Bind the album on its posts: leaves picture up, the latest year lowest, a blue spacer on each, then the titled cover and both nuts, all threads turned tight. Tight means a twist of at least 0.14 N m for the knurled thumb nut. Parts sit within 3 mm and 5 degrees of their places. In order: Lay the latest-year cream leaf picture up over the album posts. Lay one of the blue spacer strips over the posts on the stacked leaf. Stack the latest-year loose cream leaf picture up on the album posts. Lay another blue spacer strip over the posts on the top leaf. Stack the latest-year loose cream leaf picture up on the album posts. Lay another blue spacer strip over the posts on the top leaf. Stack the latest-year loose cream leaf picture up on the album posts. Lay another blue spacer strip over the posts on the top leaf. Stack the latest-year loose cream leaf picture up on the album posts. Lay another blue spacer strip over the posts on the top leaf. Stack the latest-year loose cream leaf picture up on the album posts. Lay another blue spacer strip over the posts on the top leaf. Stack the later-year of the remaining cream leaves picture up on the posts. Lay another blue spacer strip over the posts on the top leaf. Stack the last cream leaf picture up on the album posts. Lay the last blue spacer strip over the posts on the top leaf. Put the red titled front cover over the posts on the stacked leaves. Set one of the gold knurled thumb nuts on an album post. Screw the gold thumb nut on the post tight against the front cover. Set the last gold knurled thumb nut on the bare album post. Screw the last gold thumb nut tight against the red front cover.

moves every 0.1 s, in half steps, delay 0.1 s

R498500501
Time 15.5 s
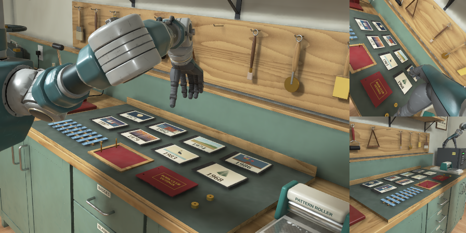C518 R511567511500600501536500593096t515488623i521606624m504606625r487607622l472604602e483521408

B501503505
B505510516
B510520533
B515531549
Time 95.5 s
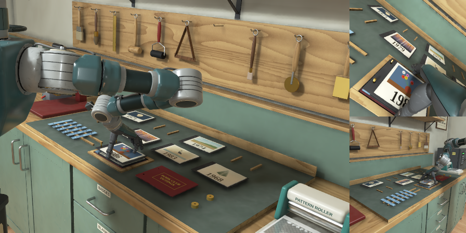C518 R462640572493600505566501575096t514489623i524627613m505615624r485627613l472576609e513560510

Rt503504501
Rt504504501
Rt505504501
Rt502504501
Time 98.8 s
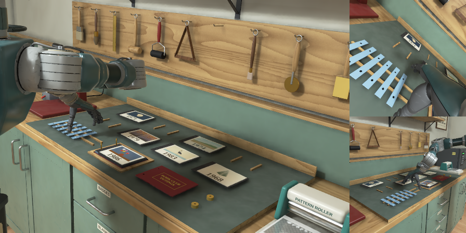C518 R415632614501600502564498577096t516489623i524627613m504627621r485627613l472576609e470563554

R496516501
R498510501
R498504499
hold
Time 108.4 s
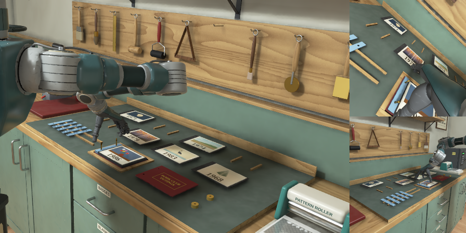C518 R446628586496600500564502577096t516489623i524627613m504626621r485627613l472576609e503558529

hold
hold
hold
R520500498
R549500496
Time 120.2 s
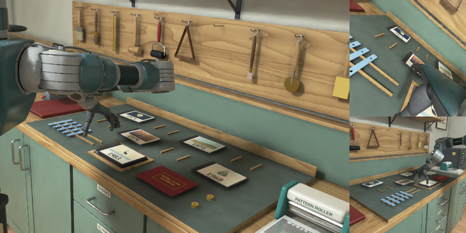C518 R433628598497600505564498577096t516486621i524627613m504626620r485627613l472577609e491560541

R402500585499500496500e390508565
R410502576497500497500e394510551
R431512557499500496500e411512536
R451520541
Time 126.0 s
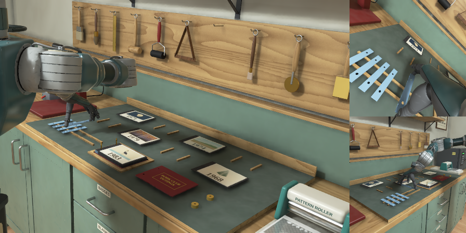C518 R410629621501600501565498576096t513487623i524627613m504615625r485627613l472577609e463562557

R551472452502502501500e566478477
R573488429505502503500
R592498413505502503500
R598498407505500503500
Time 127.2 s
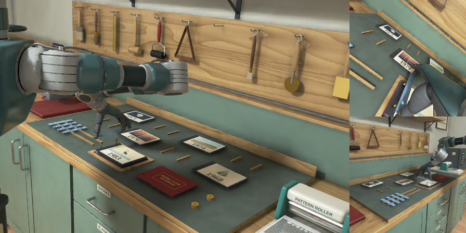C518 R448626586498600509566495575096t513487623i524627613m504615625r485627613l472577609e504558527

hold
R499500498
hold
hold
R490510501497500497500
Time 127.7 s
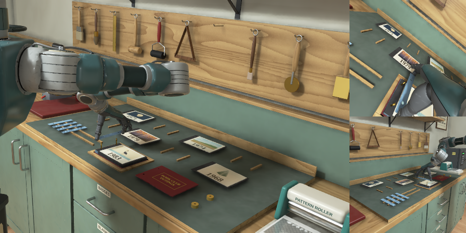C518 R449627586498600509566495575096t513487623i524627613m504615625r485627613l472577609e504558526

R483520505496500495500
R483524507496500495500
R488522503497500497500
R496516499
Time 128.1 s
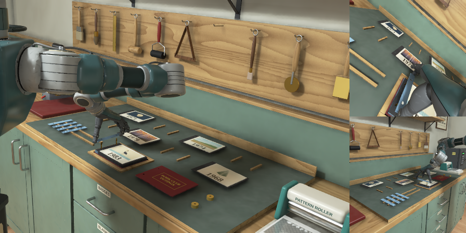C518 R446631587501600506566495575096t513487623i524627613m504615625r485627613l472577609e501561530

R499510496
R501506498
R501506498
R499506498
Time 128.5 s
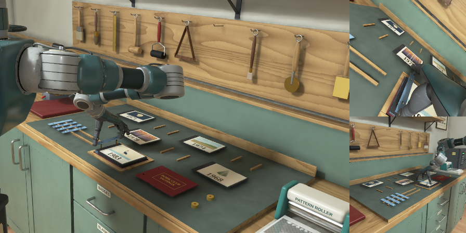C518 R447633587501600506566495575096t513487623i524627613m504615625r485627613l472577609e501562530

R498508499e499498502
R498516499
R498524499
R498528499
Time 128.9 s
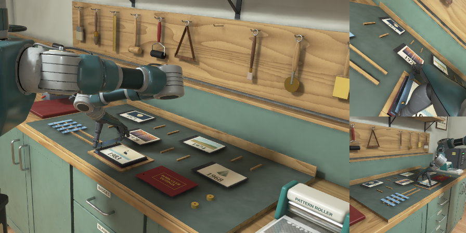C518 R447636587501600506566495575096t513487623i524627613m504615625r485627613l472577609e500562531

R498524499
R498514499
hold
hold
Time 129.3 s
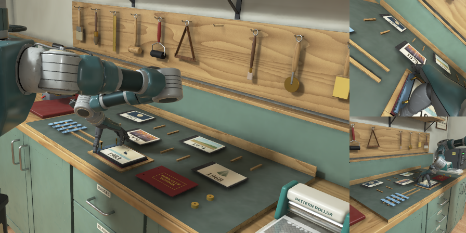C518 R447640587501600506566495575096t513487623i524627613m504615625r485627613l472577609e500564531

hold
Rt500499500m500506498
hold
Rm500506498
Rt500501500m500505498
Rm500503499
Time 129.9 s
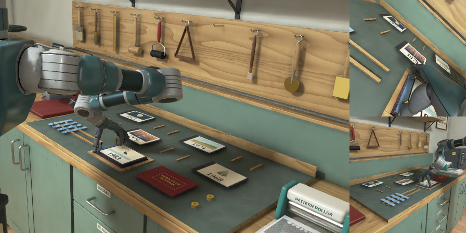C518 R447640587501600506566495575096t513486622i524627613m504621623r485627613l472577609e500564531

hold
Rm500501500
Rm500501500
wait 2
R497482497
R497464497
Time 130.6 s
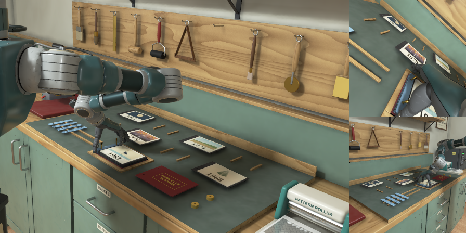C518 R447640587501600506566495575096t513487622i524627613m504625622r485627613l472577609e500564531

R504444505m500501500e509470495
R514438519e514462492
R537456550500502500500m500501499e514468490
R558482577499502502500e508484491
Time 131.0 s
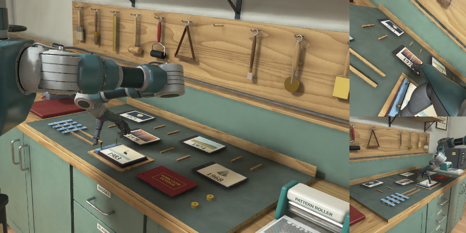C518 R448629590501600506566495575096t513487622i524627613m504626621r485627613l472577609e502558530

R574498597499504502500e507490494
R577500601m500501500e497492505
R572500598501502502500e493494510
R563504588501502502500
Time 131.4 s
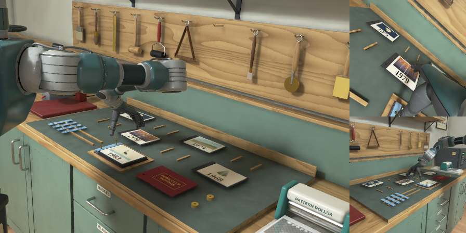C518 R464628609499600505568497574096t513487622i524627613m504627621r485627613l472577609e502556530

R549514567
R531526543
R516528520
R507522509
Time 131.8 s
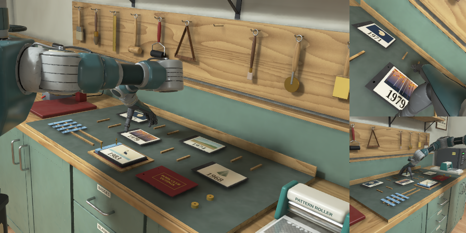C518 R473632621498600504568499573096t513487622i524627613m504627621r485627613l472577609e499558533

R498514501
R498508499
hold
hold
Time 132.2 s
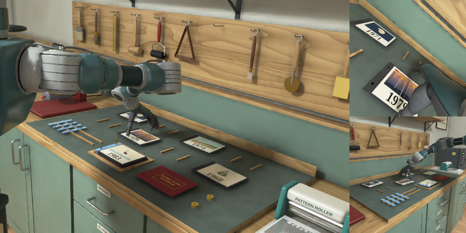C518 R473635622498600505568498573096t513487622i524627613m504627621r485627613l472577609e499559534

hold
R495512497500502500500
R493524496501504502500
R493530496
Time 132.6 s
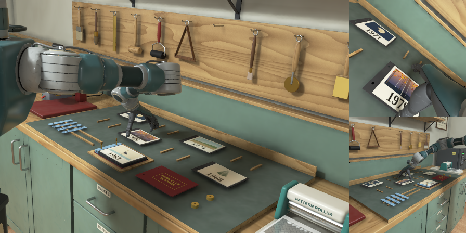C518 R473637622497600505569498572096t513487622i524627613m504627621r485627613l472577609e498561534

R495524497
R496518499
R498514499e493504506
R498508499e495498506
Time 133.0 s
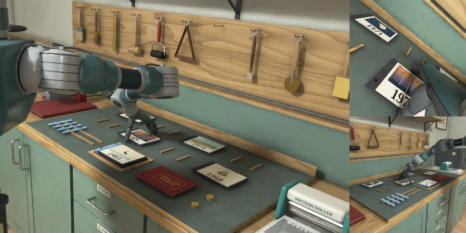C518 R473642622497600505570499572096t513487622i524627613m504627621r485627613l472577609e497563535

hold
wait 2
Rt506493498m499494503
Rt506498500
Rt506505502m500494503
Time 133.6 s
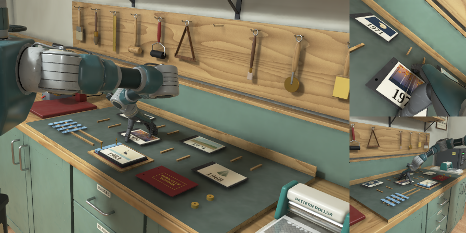C518 R473642622497600505570499572096t516484621i524627613m504624623r485627613l472577609e497562535

Rt499506502m500494502
Rt497504501m500494502
Rt494503501m500494502
Rt494502500m500494502
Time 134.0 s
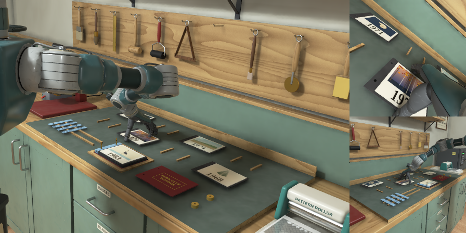C518 R472642622497600505570498572096t517488623i524627613m504617625r485627613l472577609e497562535

Rt495501500m500494502
Rt496496498
Rt497495498
hold
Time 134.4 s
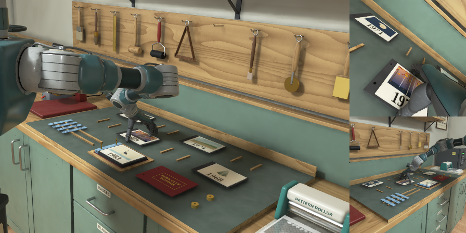C518 R473642622497600505570498572096t512487622i524627613m504616626r485627613l472577609e497562535

Rt501503501
R497500497498500501500
hold
R498506499t501505502
R498510499t500508502
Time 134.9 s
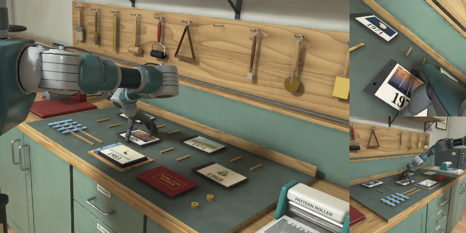C518 R473642622497600505570498572096t511487622i524627613m504616626r485627613l472577609e497562535

Rt500509502
R499506498t500509502
R499496498t501511503
R499480498
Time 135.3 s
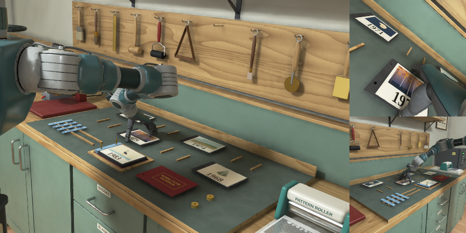C518 R472642622498600505570498572096t511490623i524627613m503616625r485627613l472577609e496563535

R499456496m500494502
R496436493t500508502m501492502
R489438484t499507501
R486454481
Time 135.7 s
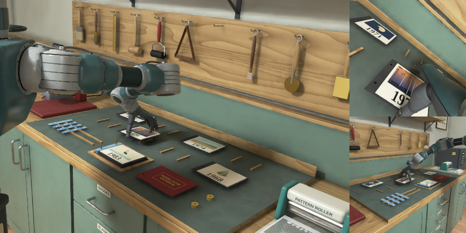C518 R472635621497600505570499572096t512492624i524627613m503618625r485627613l472577609e498560534

R488474487
R494490493
hold
hold
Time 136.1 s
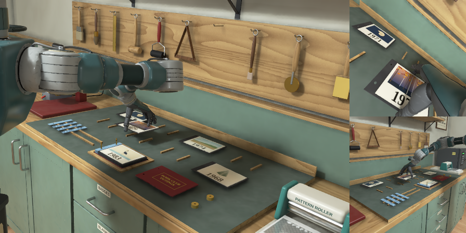C518 R471629619497600504570499572096t512491623i524627613m504617625r485627613l472577609e500557532

R495498476e508494491
R492496450e523492472
R489494420502498501500e535496455
R489494397503498503500e544494437
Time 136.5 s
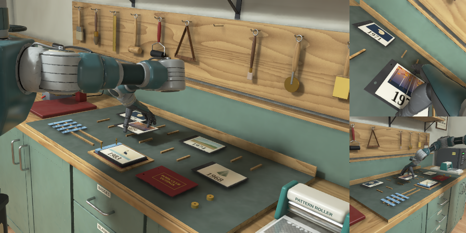C518 R470629613497600505569499572096t512491623i524627613m504617625r485627613l472577609e504556527

R487496377503498503500e545498427
R485494369503498503500e540498424
R484496371e538500422
R485496382501498504500e531498427
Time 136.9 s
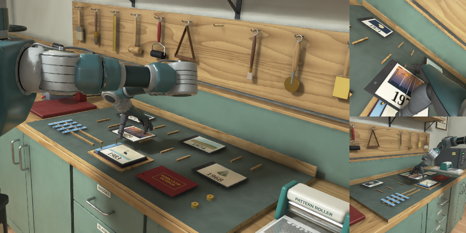C518 R468628592495600507569498573096t512491623i524627613m504617625r485627613l472577609e511556516

R487500404e522502440
R490504428501500502500e516498456
R494510456
R495514474
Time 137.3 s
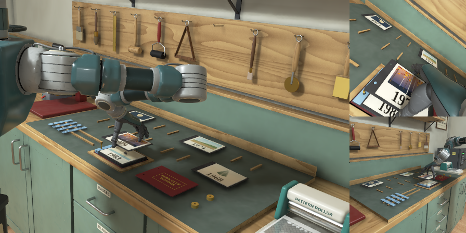C518 R466628572494599509568498573096t512491623i524627613m504617625r485627613l472577609e516556504

R497512488
R496508495
R498504499
hold
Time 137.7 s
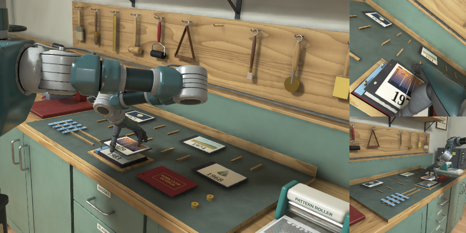C518 R465631569494599508568498573096t512491623i524627613m504617625r485627613l472577609e516556503

hold
hold
R485500506
R475502514500498500500
R473506516
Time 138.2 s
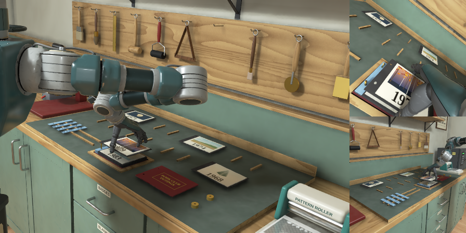C518 R465631569494599508568498573096t512491623i524627613m504617625r485627613l472577609e516557504

R482508509
R490510503
R496512499
R499516498
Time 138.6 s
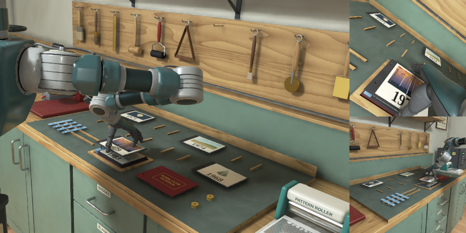C518 R461633572494599508568498574096t512491623i524627613m504617625r485627613l472577609e514558509

R498520499502500499500
R498526499
R497530497
R498520499
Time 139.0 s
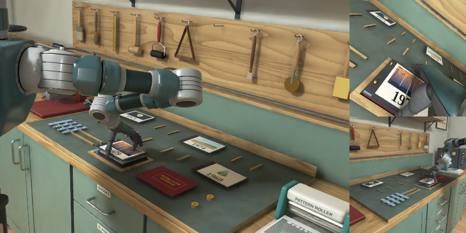C518 R461637572494599509568498574096t512491623i524627613m504617625r485627613l472577609e513560509

hold
hold
hold
Rt500499500m500506498
Rt500499500
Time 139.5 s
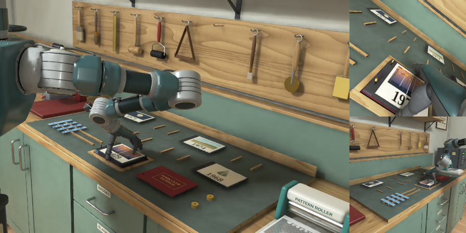C518 R461640572494599509568497574096t512492623i524627613m504617625r485627613l472577609e513562510

Rt500501500m500506497
Rt500501500m500505498l500499501
Rm500503499l501498501
Rm500501500
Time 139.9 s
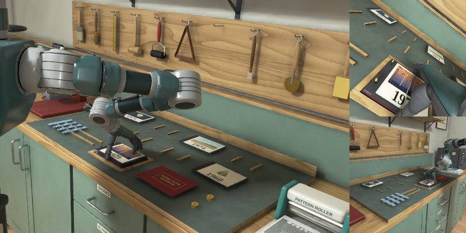C518 R461640572494599509568498574096t512491623i524627613m504626622r485627613l472577609e513562510

hold
Rl500500499
Rl499502499
hold
Rl499501500
Rl499500500
Rl500499500
Rl500498501
Rl501498501
hold
Rl502498500
R498494499l502498499
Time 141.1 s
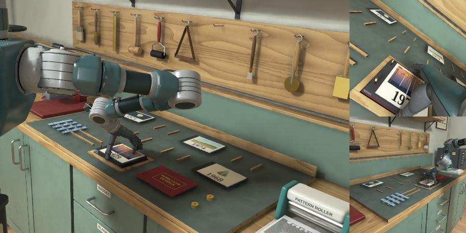C518 R461640572494599509568497574096t512491623i524627613m504626622r485627613l473576610e513561510

R497476497
R492454500l499500499
R481438512l498502500e497478511
R459442533499500498500m500501499e484482544
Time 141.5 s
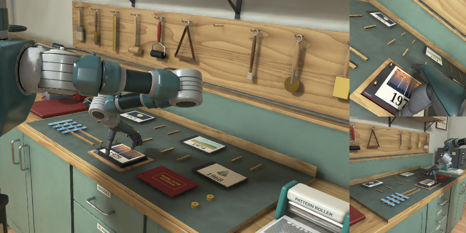C518 R459632573494599509568498574096t512491623i524627613m504626622r485627613l473575609e513559510

R431466564497498497500e455494590
R408492585e429510616
R395500597496498495500e413512623
R392500596496498495500e405514611
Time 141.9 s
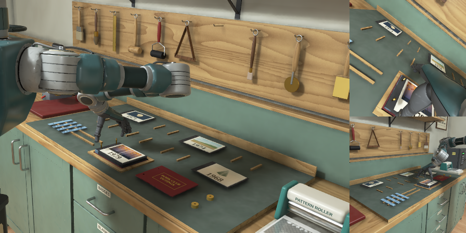C518 R443628588496600506567498574096t512491623i524627613m504627621r485627613l472576609e500559532

R392498596498498494500e399512598
R394500593499498496500e390508588
R394500595499496496500
R395500597499496496500
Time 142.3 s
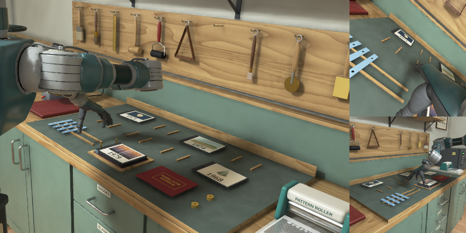C518 R422628608498600504565498576096t512491623i524627613m504627621r485627613l472576609e478561550

R398500594499498496500
R407504583499498496500e383508542
R427512565499498496500e398508529
R451520545
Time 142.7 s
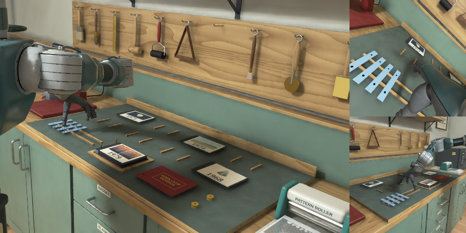C518 R403629625501600501564498577096t512491623i524627613m504627621r485627613l472576609e455563560

R474524524
R490522509
R498516501
R499510498
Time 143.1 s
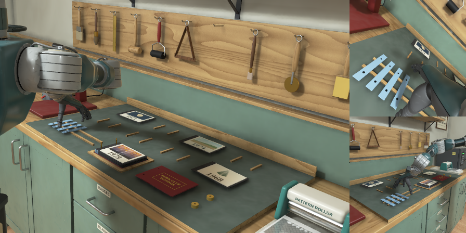C518 R400634629501600501564498577096t512491623i524627613m504627621r485627613l472576609e449566560

hold
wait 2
Rt504496499
Rt503497500
hold
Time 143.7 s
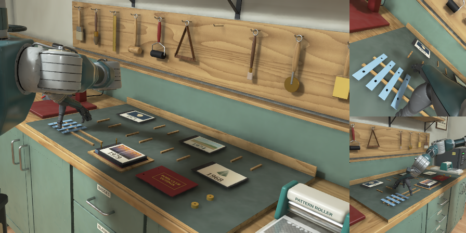C518 R400634629501600502564498577096t514489623i524627613m504627621r485627613l472576609e449566560

R498498499t501499500
hold
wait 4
R501512502t500501500
R502526506499502498500
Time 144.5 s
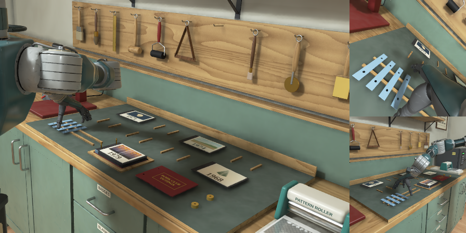C518 R400634629501600502564498577096t515488623i524627613m504627621r485627613l472576609e449566560

R502532506
R499528502500502500500t500502501
R499522498
R499516498t500501500
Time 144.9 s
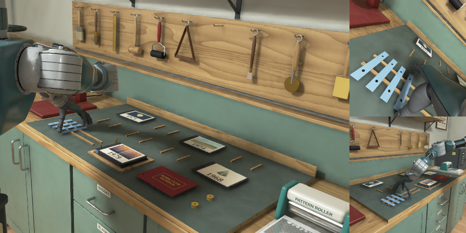C518 R400641630501600501565498576096t515489623i524627613m504627621r485627613l472576609e446570560

R499508498t500498499
R498502499
Rt500501500
hold
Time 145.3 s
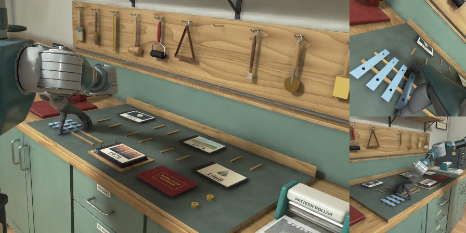C518 R400642630501600501565498576096t515490623i524627613m504627621r485627613l472576609e446571560

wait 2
Rt501495498m500494502
Rt501493498m500494503
Rm500494502
Rt500497499m500494502
Rt499501500m500494502
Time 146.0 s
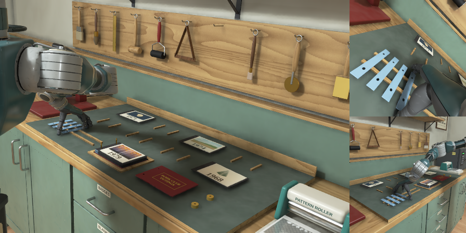C518 R400642630501600501565498576096t516483621i524627613m504620624r485627613l472576609e446571560

Rt499504502m500494502
Rt500506502m500495501
Rt500505502m500496501
Rt500502501m500496501
